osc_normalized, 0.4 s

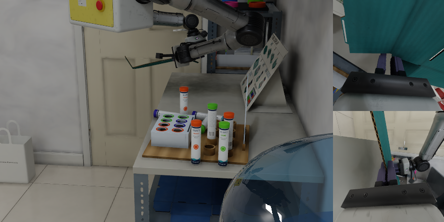R 398 33 1047, 51 80 -31, 5 34 94, 2. L 628 92 1007, 2 -36 -93, -87 45 -19, 14. Base. Camera -1097 -1389 1528, 67 66 -34, 70 -71 0

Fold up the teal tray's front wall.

[0.000, 0.000, 0.000, 0.000, 0.000, 0.000, 1.00, 0.001, -0.011, 0.002, -0.007, -0.039, -0.103, 0.72, 0.000, 0.000, 0.000]
